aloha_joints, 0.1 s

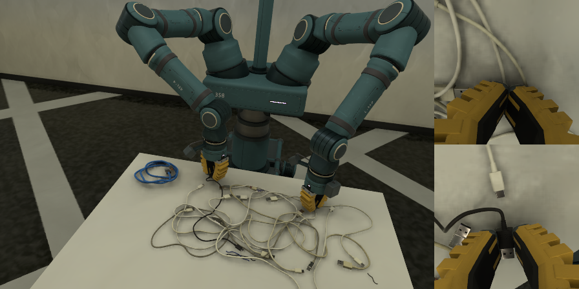R joints 22 69 38 108 -87 55 109, 500 -61 30, 0 0 -100, -56 -83 0, 13. L joints 26 59 19 100 -68 38 -92, 543 232 13, 0 0 -100, -70 72 0, 0. Torso joints 113. Camera 1243 102 611, -83 -18 -53, -23 97 3
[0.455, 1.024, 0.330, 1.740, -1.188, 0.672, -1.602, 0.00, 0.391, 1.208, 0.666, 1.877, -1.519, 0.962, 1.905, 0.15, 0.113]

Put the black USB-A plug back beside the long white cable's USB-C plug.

[0.457, 1.029, 0.328, 1.736, -1.190, 0.667, -1.605, 0.00, 0.386, 1.232, 0.644, 1.865, -1.543, 0.945, 1.917, 0.12, 0.113]
